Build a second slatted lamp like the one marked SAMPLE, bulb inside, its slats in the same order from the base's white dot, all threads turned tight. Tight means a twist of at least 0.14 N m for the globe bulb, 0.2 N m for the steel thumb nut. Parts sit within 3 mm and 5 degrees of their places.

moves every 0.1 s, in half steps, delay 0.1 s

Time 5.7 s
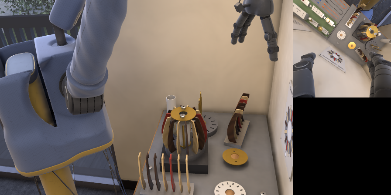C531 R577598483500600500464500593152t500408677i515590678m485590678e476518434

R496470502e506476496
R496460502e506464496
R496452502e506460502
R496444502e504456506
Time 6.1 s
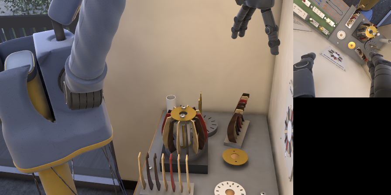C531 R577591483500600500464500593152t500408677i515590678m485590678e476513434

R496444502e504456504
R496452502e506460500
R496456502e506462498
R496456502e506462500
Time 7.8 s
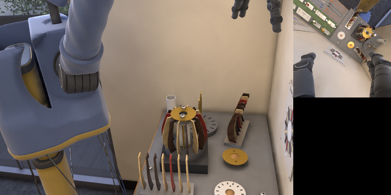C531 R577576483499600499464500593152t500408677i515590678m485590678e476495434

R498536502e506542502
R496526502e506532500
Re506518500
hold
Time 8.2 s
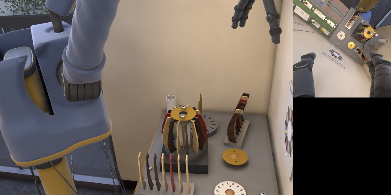C531 R577584483499600500464500593152t500408677i515590678m485590678e476503435

hold
hold
hold
E500497
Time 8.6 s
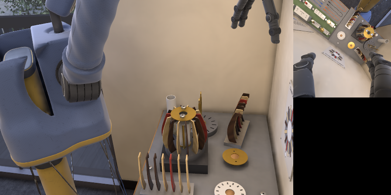C531 R577583483499600500464500593152t500408677i515590678m485590678e476504435

E500480
E500451
E500417
E500388
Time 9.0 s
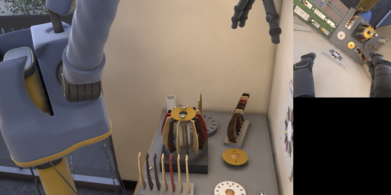C531 R577584483499600500464500593152t500408677i515590678m485590678e476504435

E500372
E500370
E500385
E500414
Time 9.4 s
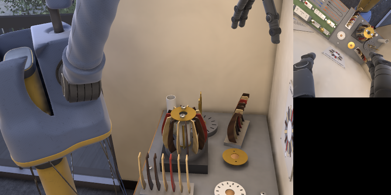C531 R577584483499600500464500593152t500408677i515590678m485590678e476504435

hold
hold
hold
hold
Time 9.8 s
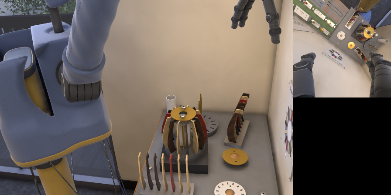C531 R577584483499600500464500593152t500408677i515590678m485590678e476504435

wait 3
E501503
E503519
E507547
E511581
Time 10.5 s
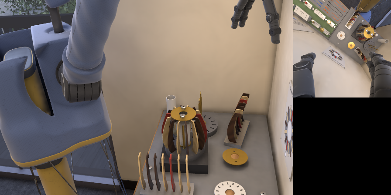C531 R577584483499600500464500593152t500408677i515590678m485590678e476504435

E516613
E519636
E521648
E521649
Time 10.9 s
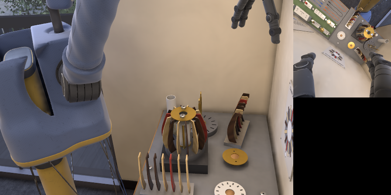C531 R577584483499600500464500593152t500408677i515590678m485590678e476504435

E520638
E517617
E513585
E507550
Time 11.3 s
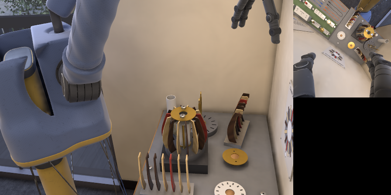C531 R577584483499600500464500593152t500408677i515590678m485590678e476504435

hold
hold
hold
hold
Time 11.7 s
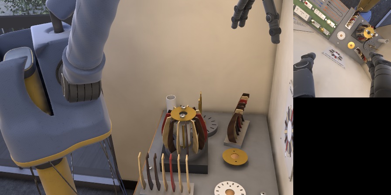C531 R577584483499600500464500593152t500408677i515590678m485590678e476504435

hold
hold
R496520501
R496548501e508512481
R496578501e514522468
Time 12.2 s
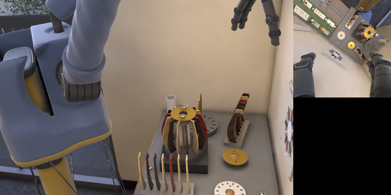C531 R577587483499600499464500593152t500408677i515590678m485590678e477504434

R496594501e527540452
R496604501e537554442
R496606501e539556444
R496606501e540554451
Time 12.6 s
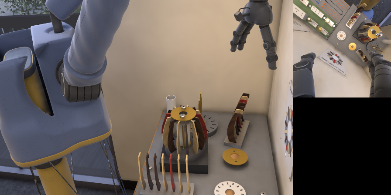C531 R577608483498600499464500593152t500408677i515590678m485590678e481511426

R494604501e541554455
R493604503e540556459
R495604503e541556465
R496604501e543560465
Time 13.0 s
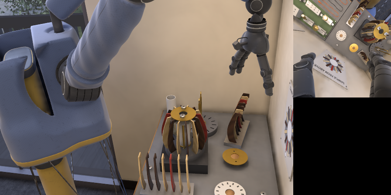C531 R576632483498600499464500593152t500408677i515590678m485590678e489521417

R496604499e548568462
R496604499e545568466
R496596499e539556477
R496572501e529542485
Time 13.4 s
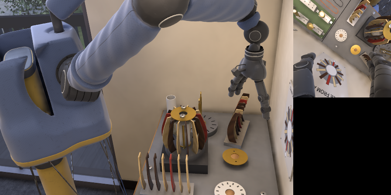C531 R576655482498600499464500593152t500408677i515590678m485590678e498534411

R495548503
R495522503
hold
hold
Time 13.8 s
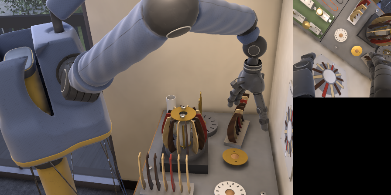C531 R576664483499600500464500593152t500408677i515590678m485590678e503539410

hold
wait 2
R496496501
R495494503
R495494503
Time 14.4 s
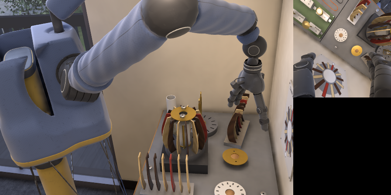C531 R576664482499600500464500593152t500408677i515590678m485590678e503539409

hold
hold
B500501499
B498506492
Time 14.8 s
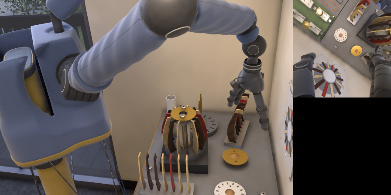C531 R576664483499600500464500593152t500408677i515590678m485590678e503539410

B495517480
B492529466
B490540453
B488550443
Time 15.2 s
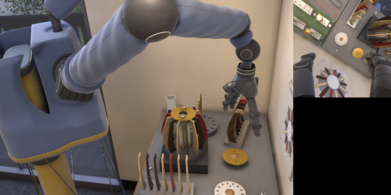C531 R566664476499600500472499596152t500408677i515590678m485590678e490539409

B486557435
B485561429
B485563426
B486561428
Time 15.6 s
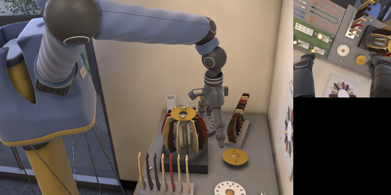C531 R535664464499600500491500600152t500408677i515590678m485590678e451539412

B486557433
B487551440
B489543450
B491533462
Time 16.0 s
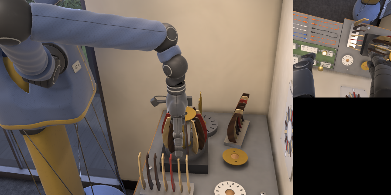C531 R505664457499600501510500599152t500408677i515590678m485590678e411539423

B494520476
B498508490
hold
hold
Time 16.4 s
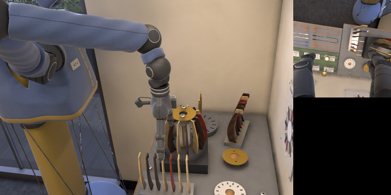C531 R496664456499600501516500599152t500408677i515590678m485590678e396540429

hold
R493490511
hold
hold
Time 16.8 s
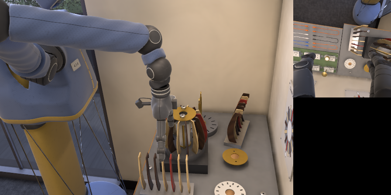C531 R496664456499600500516500599152t500408677i515590678m485590678e395539429

hold
hold
R499492503
R498480505e501490497
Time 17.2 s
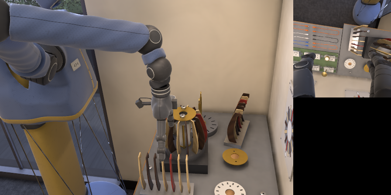C531 R496664456499600501516500599152t500408677i515590678m485590678e396539429

R498464505e501474496
R497452503e501462497
R497446503e500458500
R497450503e499460498
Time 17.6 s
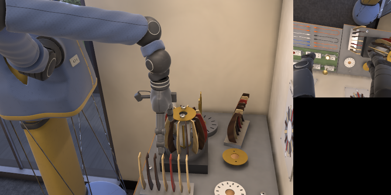C531 R496656456499600500516500599152t500408677i515590678m485590678e395533430

R499452503e501462497
R499456503e503464497
R499458503e503464497
R497456503e502464495
